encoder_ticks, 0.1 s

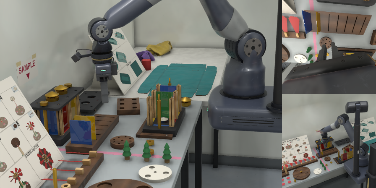R joints -28 43 79 0 59 7, 496 230 155, -1 -1 -100, 35 -94 0, 18. Torso joints 536. Base. Camera 36 1616 620, 23 -93 -30, -97 -23 -3
1733,2532,2946,2049,2722,2129,18,536,0,0,2048

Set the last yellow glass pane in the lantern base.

1720,2622,2816,2047,2758,2308,18,536,0,0,2048
